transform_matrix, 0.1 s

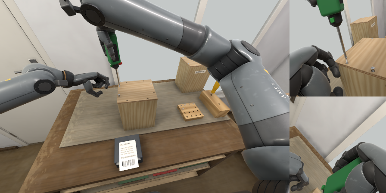R 565 69 411, 3 -2 -100, 96 29 2, 35, tips 10 21 123, 26 70 124, 6 74 124, -15 75 121. L 539 125 253, -2 -46 -89, -82 52 -25, 8, tips 17 -30 107, 25 -64 109, 6 -44 75, -13 -40 66. Base. Head -8 43. Camera 132 -11 574, 73 -10 -68, -14 -99 0
right matrix: -0.290 0.957 0.029 0.565 0.957 0.291 -0.020 0.069 -0.027 0.022 -0.999 0.411; gripper: 0.035; thumb: 0.010 0.021 0.123; index: 0.026 0.070 0.124; middle: 0.006 0.074 0.124; ring: -0.015 0.075 0.121
left matrix: -0.579 -0.815 -0.022 0.539 -0.717 0.521 -0.463 0.125 0.389 -0.252 -0.886 0.253; gripper: 0.008; thumb: 0.017 -0.030 0.107; index: 0.025 -0.064 0.109; middle: 0.006 -0.044 0.075; ring: -0.013 -0.040 0.066
base: 0.000 0.000 0.000
head: -0.137 0.749

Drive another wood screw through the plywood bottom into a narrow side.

right matrix: -0.290 0.957 0.027 0.565 0.957 0.291 -0.018 0.069 -0.025 0.020 -0.999 0.411; gripper: 0.020; thumb: 0.019 0.067 0.103; index: 0.024 0.044 0.115; middle: 0.006 0.058 0.119; ring: -0.014 0.067 0.119
left thumb: 0.017 -0.029 0.108; index: 0.026 -0.064 0.109; middle: 0.006 -0.043 0.074
